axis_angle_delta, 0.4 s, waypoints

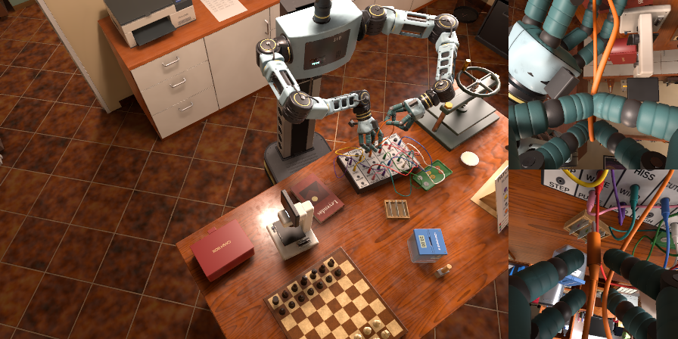R 470 70 971, 65 10 -75, -33 93 -17, 14, tips 19 -14 131, 19 15 131, -19 14 131, -19 -14 131. L 465 111 1105, -7 -86 -50, 100 -8 0, 0, tips 19 5 109, 19 -6 108, -19 -7 129, -19 6 129. Base. Camera 1139 -650 2265, -51 14 -85, 37 93 -6

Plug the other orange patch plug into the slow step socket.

right gripper: 0.3; thumb: 0.0 0.5 0.0; index: 0.0 -0.3 0.0; middle: 0.0 -0.9 0.0; ring: 0.0 0.8 0.0
left position: 0.0 0.0 0.0; thumb: 0.0 -1.3 -1.1; index: 0.0 1.8 -1.9; middle: 0.0 0.4 -0.2; ring: 0.0 -0.3 -0.1
base: 0.0 0.0 0.0
